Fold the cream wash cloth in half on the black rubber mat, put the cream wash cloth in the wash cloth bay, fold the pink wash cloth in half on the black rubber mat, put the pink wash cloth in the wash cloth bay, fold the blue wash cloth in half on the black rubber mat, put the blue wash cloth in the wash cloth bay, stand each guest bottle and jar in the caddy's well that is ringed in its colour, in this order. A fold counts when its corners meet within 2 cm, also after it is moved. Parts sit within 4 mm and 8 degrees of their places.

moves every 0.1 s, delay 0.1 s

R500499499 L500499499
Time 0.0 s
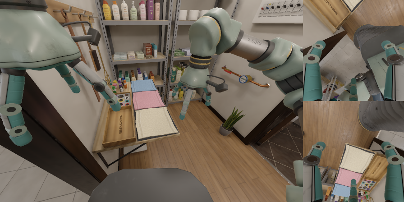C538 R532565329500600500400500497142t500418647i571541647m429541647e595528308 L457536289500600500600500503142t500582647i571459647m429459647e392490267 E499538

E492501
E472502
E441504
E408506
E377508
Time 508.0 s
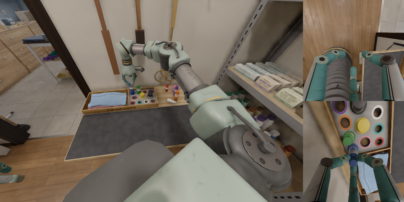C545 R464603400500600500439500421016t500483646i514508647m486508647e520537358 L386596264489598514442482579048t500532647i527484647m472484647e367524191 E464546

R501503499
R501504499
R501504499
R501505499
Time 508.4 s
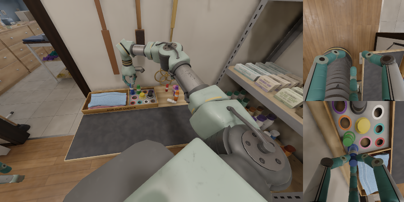C545 R464604400500600500439500421016t500483646i514508647m486508647e520538358 L386596264489598514442482579048t500532647i527484647m472484647e367524191 E464546

R502506499
R502506499
R501506499m506495496
R501506499
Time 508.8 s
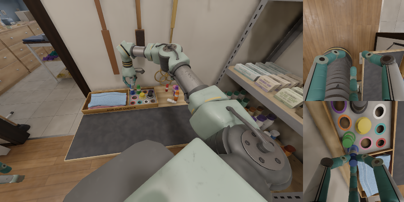C545 R464607400500600500439500421016t500483646i514508647m486508646e520540358 L386596264489598514442482579048t500532647i527484647m472484647e367524191 E464546

R501505498
R501503498
R501502499
hold
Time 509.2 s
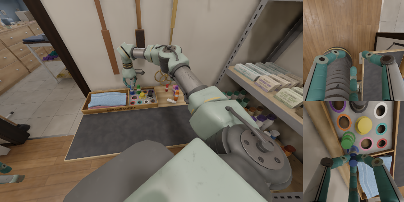C545 R464608400500600500439500421016t500483646i514508647m486507646e520541358 L386596264489598514442482579048t500532647i527484647m472484647e367524191 E464546

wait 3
R502499499
Rt500503499i496497498m503498499
Rt500500501i500500501m501500500
Rt500498500i501501500m499501500
Rt500497500i503501500m498501500
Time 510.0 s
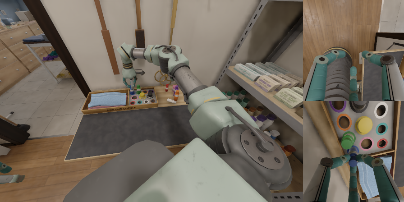C546 R465613396500600500438500421019t500482647i514508648m485508647e521545353 L387600260489598514442482580048t500532647i527484647m472484647e367529188 E464546

Rt500496499i503502499m497502499
Ri504502500m496502500
hold
Ri503502500
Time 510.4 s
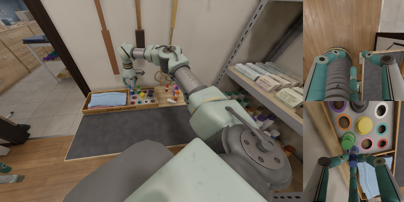C545 R464609400500600500439500421026t500478646i518510647m481510646e520541358 L386596264489598514442482579048t500532647i527484647m472484647e367524191 E464546

Rm499501500
hold
hold
R501494499
R501489498
